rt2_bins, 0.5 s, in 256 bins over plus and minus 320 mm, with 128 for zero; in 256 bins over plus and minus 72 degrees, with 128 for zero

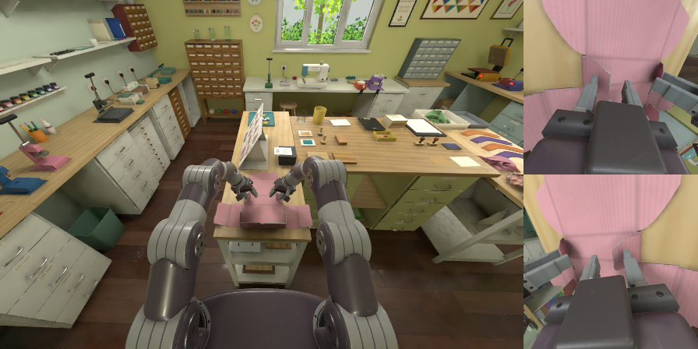R 602 -73 57, 18 39 -90, 4 -92 -39, 45. L 603 57 55, 14 -39 -91, -10 -92 38, 45. Base. Camera 25 0 769, 72 0 -70, 0 -100 0

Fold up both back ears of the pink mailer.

0 128 134 118 130 128 129 134 128 122 118 125 128 127 132 128 128 128
